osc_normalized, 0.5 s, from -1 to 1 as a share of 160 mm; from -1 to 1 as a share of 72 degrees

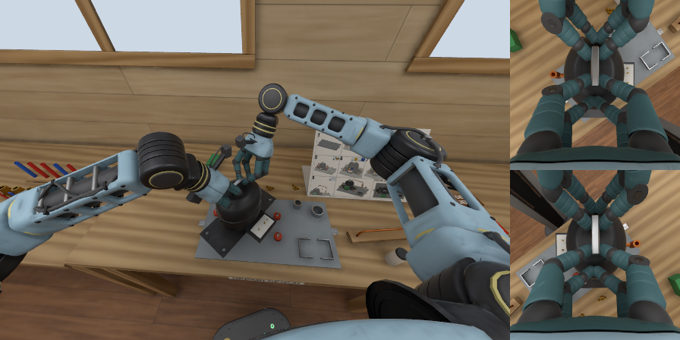R 455 -94 245, -27 41 -87, 84 54 -1, 3, tips 18 -8 130, 19 11 130, -19 3 129, -19 -6 130. L 417 -34 245, 26 -41 -88, -84 -55 1, 3, tips 18 9 129, 19 -10 131, -19 -6 130, -19 3 129. Base. Camera 138 -24 616, 66 -20 -72, -28 -96 0

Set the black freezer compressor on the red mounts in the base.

[-0.088, -0.054, -0.003, -0.001, 0.002, -0.260, 0.99, 0.000, 0.000, 0.000, 0.000, 0.000, 0.000, 0.000, 0.000, 0.000, 0.000, 0.000, 0.000, 0.048, 0.002, 0.003, -0.004, -0.001, -0.261, 0.99, 0.000, 0.000, 0.000, 0.000, 0.000, 0.000, 0.000, 0.000, 0.000, 0.000, 0.000, 0.000, 0.000, 0.000, 0.000]
